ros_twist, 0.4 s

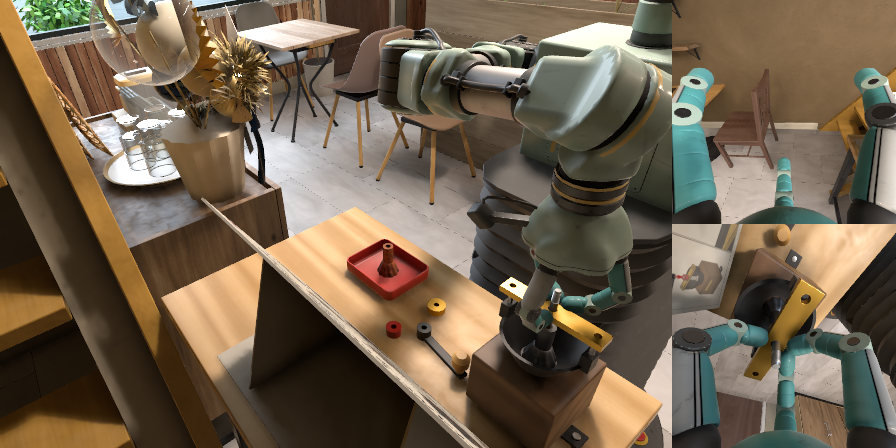R 418 155 161, -6 0 -100, -100 -4 6, 16, tips 0 -26 133, 8 7 131, -8 8 131. L 399 509 381, 99 14 -7, 15 -89 43, 142, tips 0 82 147, 71 -41 147, -71 -41 147. Base. Camera 802 324 540, -43 -70 -57, -82 56 -7

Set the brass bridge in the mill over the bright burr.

right_twist: {linear: {x: -0.002, y: 0.000, z: -0.022}, angular: {x: 0.00, y: 0.00, z: 0.00}}
right_gripper: {position: 0.001}
right_thumb: {thumb_x: 0.000, thumb_y: 0.000, thumb_z: 0.000}
right_index: {index_x: 0.000, index_y: 0.000, index_z: 0.000}
right_middle: {middle_x: 0.000, middle_y: 0.000, middle_z: 0.000}
left_twist: {linear: {x: 0.000, y: 0.000, z: 0.000}, angular: {x: 0.00, y: 0.00, z: 0.00}}
left_gripper: {position: 0.142}
left_thumb: {thumb_x: 0.000, thumb_y: 0.000, thumb_z: 0.000}
left_index: {index_x: 0.000, index_y: 0.000, index_z: 0.000}
left_middle: {middle_x: 0.000, middle_y: 0.000, middle_z: 0.000}
cmd_vel: {linear: {x: 0.000, y: 0.000}, angular: {z: 0.000}}
